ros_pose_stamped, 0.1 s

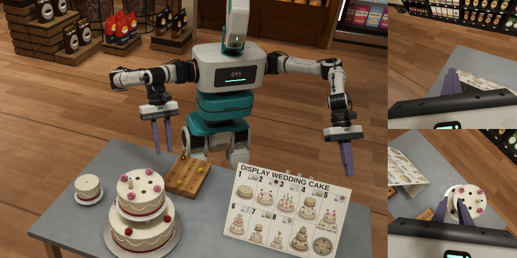R 533 -418 1171, 42 3 -91, 8 -100 1, 30. L 761 204 1132, 70 -6 -71, -6 -100 3, 0. Base. Camera 1504 -615 1979, -77 24 -59, 27 96 4
right_pose: {position: {x: 0.5329, y: -0.4177, z: 1.1714}, orientation: {x: -0.975, y: -0.039, z: -0.217, w: 0.005}}
right_gripper: {position: 0.0302}
left_pose: {position: {x: 0.7611, y: 0.2037, z: 1.1317}, orientation: {x: 0.925, y: -0.022, z: 0.378, w: 0.025}}
left_gripper: {position: 0.0000}
base: {forward: 0.0000, left: 0.0000, turn_left: 0.000}

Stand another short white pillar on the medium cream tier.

right_pose: {position: {x: 0.5171, y: -0.3650, z: 1.1695}, orientation: {x: -0.973, y: -0.081, z: -0.214, w: 0.018}}
left_pose: {position: {x: 0.7612, y: 0.2038, z: 1.1317}, orientation: {x: 0.925, y: -0.022, z: 0.379, w: 0.025}}
